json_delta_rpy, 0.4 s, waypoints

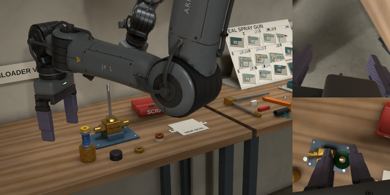R 472 -368 1079, 46 -20 -86, -40 -91 0, 28. L 440 90 1071, 0 0 -100, 0 -100 0, 94. Base. Camera -50 794 1421, 34 -88 -33, -94 -34 -5

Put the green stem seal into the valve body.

{"right": {"position": {"x": 36.7, "y": 53.6, "z": 4.7}, "rotation": {"roll": 0.0, "pitch": 0.1, "yaw": 3.7}, "grip": 0.00}, "left": {"position": {"x": 0.1, "y": 0.2, "z": 0.1}}}
